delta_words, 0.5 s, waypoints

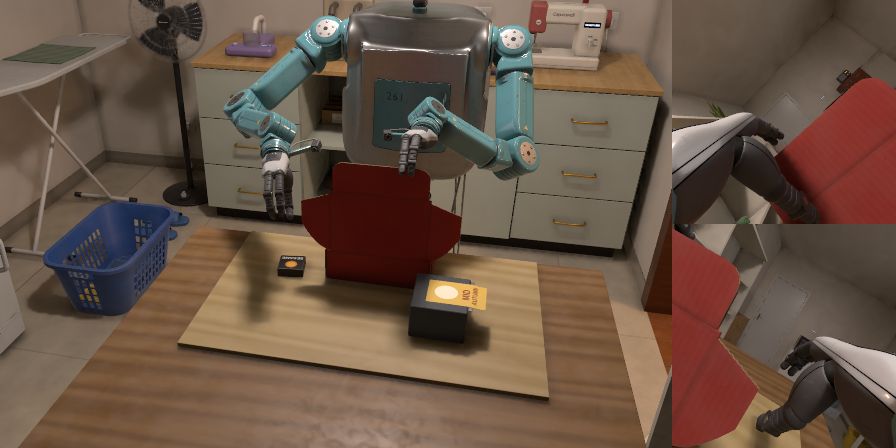R -108 641 1197, 16 83 -53, -19 -50 -84, 72, tips 15 3 124, 21 90 125, 4 90 125. L 140 555 1170, -16 69 -71, 15 73 67, 96, tips 15 12 123, 21 -105 124, 4 -106 125. Base. Camera 834, 0 49 87, 100 0 0

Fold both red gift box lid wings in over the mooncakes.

R up 1 away 1 tipaway 0t500500500i500500500m500500500 L left 2 down 38 near 12 tipaway 1t500500499m500500500 B500500500
